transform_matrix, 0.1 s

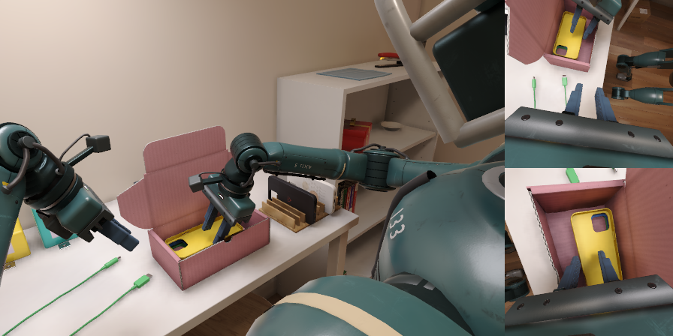R 528 16 58, 32 25 -92, 95 -1 33, 34. L 476 210 166, -1 -54 -84, -100 1 1, 24. Base. Camera 4 331 485, 70 -58 -42, -64 -77 -2
right matrix: -0.072 0.946 0.318 0.528 0.968 -0.010 0.249 0.016 0.238 0.325 -0.915 0.058; gripper: 0.034
left matrix: -0.004 -1.000 -0.011 0.476 -0.840 0.010 -0.542 0.210 0.542 0.007 -0.840 0.166; gripper: 0.024
base: 0.000 0.000 0.000

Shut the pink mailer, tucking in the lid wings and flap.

right matrix: -0.073 0.945 0.318 0.528 0.968 -0.010 0.250 0.016 0.240 0.326 -0.914 0.060
left matrix: -0.004 -1.000 -0.012 0.477 -0.840 0.010 -0.542 0.209 0.542 0.008 -0.840 0.166
